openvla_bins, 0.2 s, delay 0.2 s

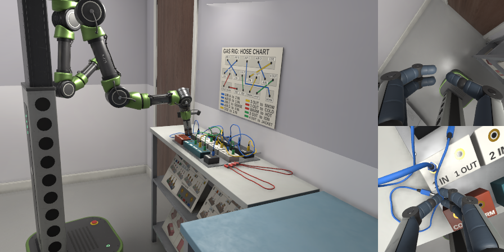R -2 44 1662, 14 96 25, 5 25 -97, 0, tips 0 -5 146, 12 4 147, -12 6 147. L -521 -223 1962, -13 83 55, 86 37 -35, 16, tips 0 17 130, 12 -16 131, -12 -16 130. Base. Camera 1334, 3 -97 -24

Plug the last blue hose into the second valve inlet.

135 113 120 128 128 128 0 128 124 130 128 130 129 128 131 130 128 128 128 128 128 128 33 128 128 128 128 128 128 128 128 128 128 128 128
